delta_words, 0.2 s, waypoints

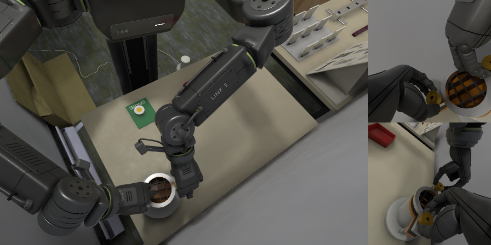R -63 553 49, -3 100 -1, 97 3 23, 19, tips 15 24 104, 20 56 105, 6 56 105, -8 34 49, -18 34 44. L 45 553 78, -1 100 0, -41 -1 91, 18, tips 12 -23 104, 21 -54 105, 5 -54 105, -8 -33 49, -18 -33 45. Base. Camera 722, 9 90 42, 99 -10 0

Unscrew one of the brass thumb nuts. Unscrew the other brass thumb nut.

R right 2 up 1 tipaway 1 ccw 22 tipright 1 close 15t498513496i499492498m500492497r500500500l500501499 L left 2 ccw 22 tipright 1 close 15t503484495i498510497m500505498r500499499l500499499 B500500500
